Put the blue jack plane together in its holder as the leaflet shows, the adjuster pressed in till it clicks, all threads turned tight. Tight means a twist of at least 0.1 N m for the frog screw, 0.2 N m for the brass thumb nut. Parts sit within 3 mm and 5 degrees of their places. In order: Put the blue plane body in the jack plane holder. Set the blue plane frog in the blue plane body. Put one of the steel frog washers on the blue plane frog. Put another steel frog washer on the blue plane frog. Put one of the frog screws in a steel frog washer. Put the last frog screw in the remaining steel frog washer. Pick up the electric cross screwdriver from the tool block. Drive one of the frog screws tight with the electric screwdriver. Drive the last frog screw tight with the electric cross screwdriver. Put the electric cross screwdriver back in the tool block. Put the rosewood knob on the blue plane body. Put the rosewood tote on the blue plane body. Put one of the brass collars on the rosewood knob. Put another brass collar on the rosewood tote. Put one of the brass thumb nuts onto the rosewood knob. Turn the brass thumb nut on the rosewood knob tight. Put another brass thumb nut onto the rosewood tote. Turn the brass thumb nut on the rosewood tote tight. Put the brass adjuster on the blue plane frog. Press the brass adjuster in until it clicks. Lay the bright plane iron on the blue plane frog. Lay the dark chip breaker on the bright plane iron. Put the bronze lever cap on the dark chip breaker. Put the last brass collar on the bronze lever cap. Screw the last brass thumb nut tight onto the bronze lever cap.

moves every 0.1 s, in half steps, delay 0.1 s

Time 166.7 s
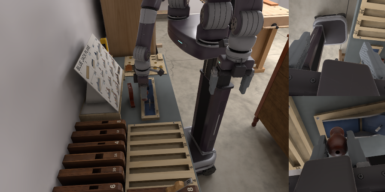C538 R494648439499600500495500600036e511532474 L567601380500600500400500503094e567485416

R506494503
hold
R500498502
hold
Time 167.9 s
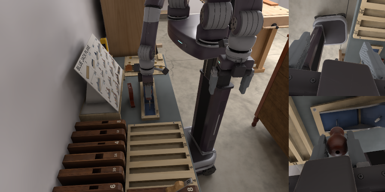C538 R499649439500600500495500600036e513532474 L567601380500600500400500503094e567485416

R504506504
R500506502
R500506502
R500506502
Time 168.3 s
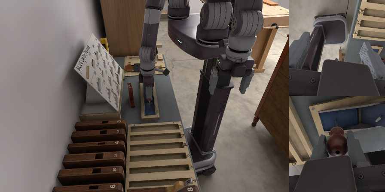C538 R499650440500600500495500600036e513533473 L567601380500600500400500503094e567485416

R500506502
hold
hold
hold
R502518502
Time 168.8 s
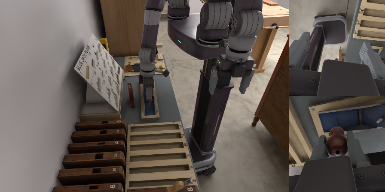C538 R499651439500600500495500600036e513534473 L567601380500600500400500503094e567485416

R502540502
R500554502
R500558502
R500548502
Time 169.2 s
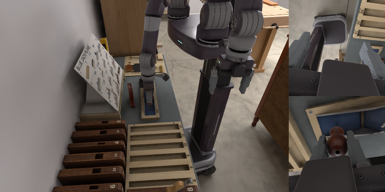C538 R499661440500600501495499600036e512544471 L567601380500600500400500503094e567485416

R500534502498500502500
R500524502
R502518502
R500508502
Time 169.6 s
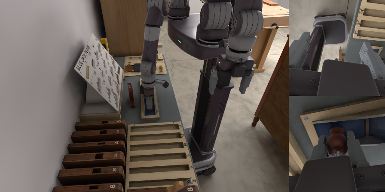C538 R499668440499600500496500600036e512549470 L567601380500600500400500503094e567485416

R500500502
hold
hold
R500498502500500500510
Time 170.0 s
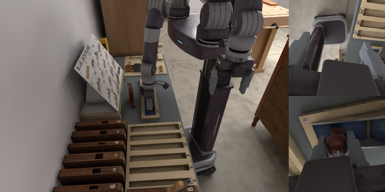C538 R499670440499600500495500600036e512550470 L567601380500600500400500503094e567485416

hold
hold
hold
R502488502
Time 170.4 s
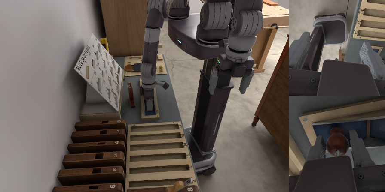C538 R499670440499600500496500600046e512550470 L567601380500600500400500503094e567485416

R502470502
R500452502
R500444504
R500444504
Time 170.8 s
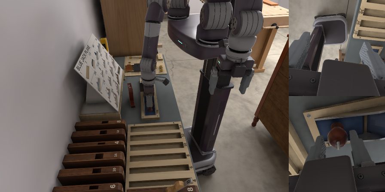C538 R499661440499600500495500600046e512542471 L567601380500600500400500503094e567485416

R500446502500502500500
R496456502500508500500
R492468503500512498500
R484476502502518498500
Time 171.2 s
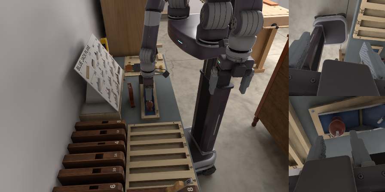C538 R498651440499600499501501600046e513533473 L567601380500600500400500503094e567485416

R476478502502526500500
R470482503500532500500
R466486502498534500500
R464490502500534500500
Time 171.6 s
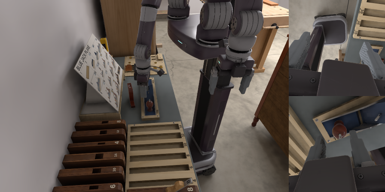C538 R493647440500600500520500598046e510532475 L567601380500600500400500503094e567485416

R464494504500534500500
R464494504500532500500
R468494503500526500500
R472494503500520502500
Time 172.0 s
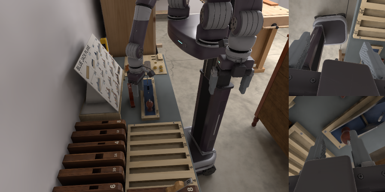C538 R483646440500600500546500589046e505533477 L567601380500600500400500503094e567485416

R476492504500514502500
R482492504
R492494503500502500500
hold
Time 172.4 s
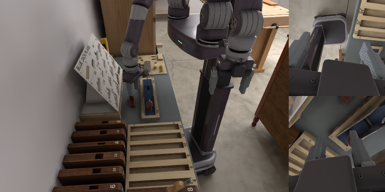C538 R479645440500600500552500585046e503533478 L567601380500600500400500503094e567485416

hold
hold
B497501495
B488502481
B477503464
